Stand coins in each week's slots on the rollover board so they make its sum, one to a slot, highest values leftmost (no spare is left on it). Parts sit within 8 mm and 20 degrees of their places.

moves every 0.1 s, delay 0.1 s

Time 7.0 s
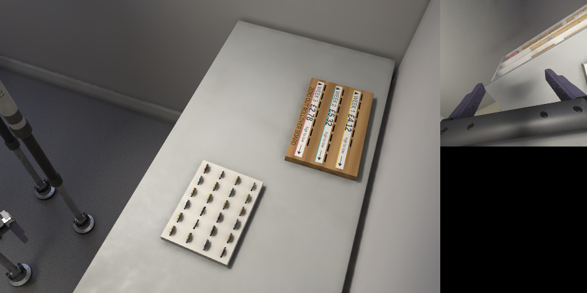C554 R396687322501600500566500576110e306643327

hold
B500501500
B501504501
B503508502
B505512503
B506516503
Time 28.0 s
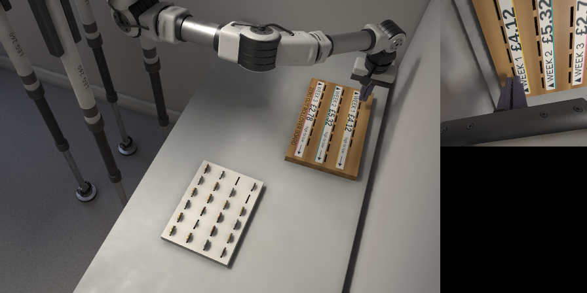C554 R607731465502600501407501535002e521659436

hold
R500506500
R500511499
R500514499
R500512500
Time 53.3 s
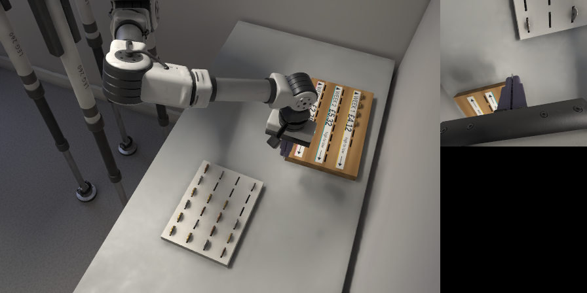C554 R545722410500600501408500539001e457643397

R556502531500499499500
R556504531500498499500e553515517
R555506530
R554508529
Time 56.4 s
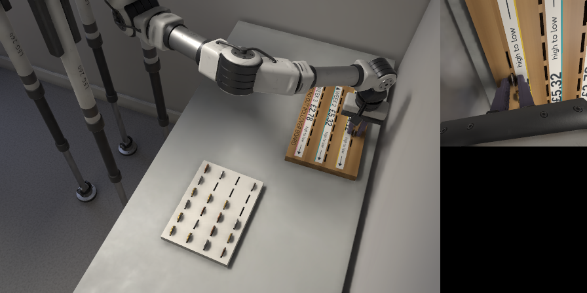C554 R597738438501600501406501535016e510662421

R496481499
R488474496
R474473492
R459475488500501500500
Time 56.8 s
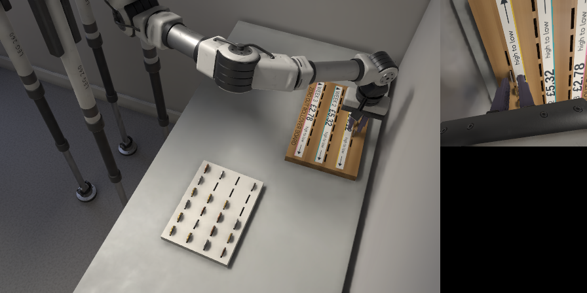C554 R596733438501600501406501535016e507657419

R448481485
R444487483500501500500
R443492483500501500500
R442495483500501501500
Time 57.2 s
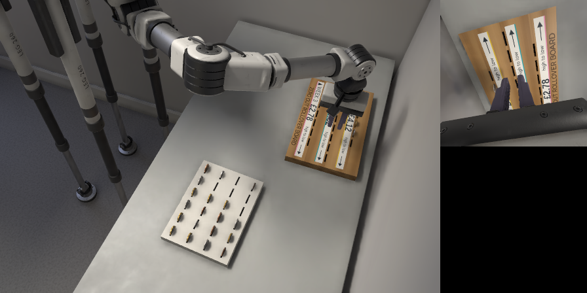C554 R576724432502600501407501536016e490648407

R441497483
R441499483501501501500
R441501483
R442503483500501500500
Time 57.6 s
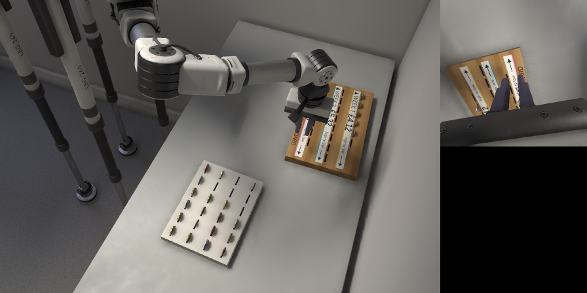C554 R552722425501600500407501537016e467642400

R442504483500501500500e441497494
R442505483
R442507484500501501500
R442509484500501501500
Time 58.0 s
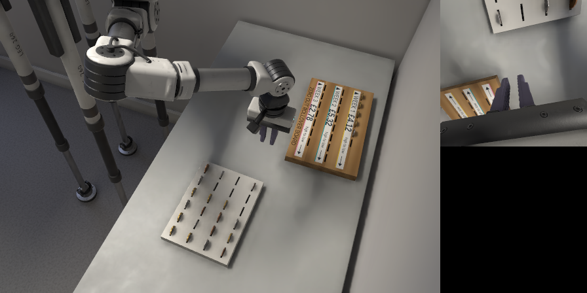C554 R528724418502600501408501539016e443640397

R443510484500501501500
R444512483500501501500
R450514485500501501500
R459515488
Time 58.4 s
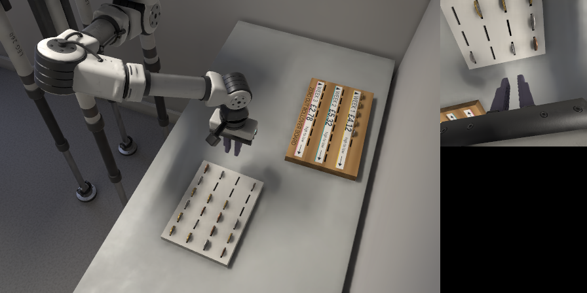C554 R508727413501600501408501540016e420639401

R471514492500501500500
R481512495
R490508498
R496504499
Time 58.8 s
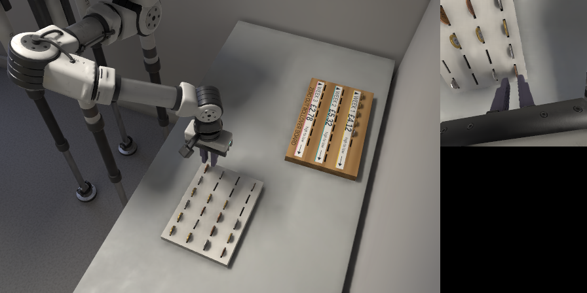C554 R492734408501600501409501541016e407641405

hold
hold
hold
R500505500
R499511500
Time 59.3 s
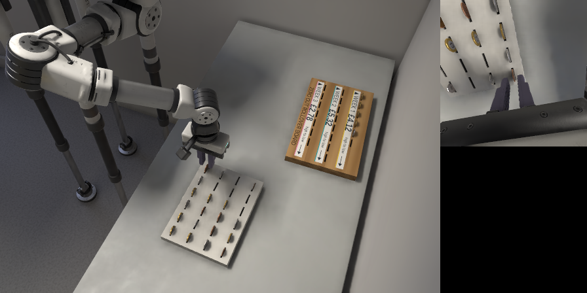C554 R490735408501600500409500541016e407641406

R499513500
R500510500
R501506500
hold
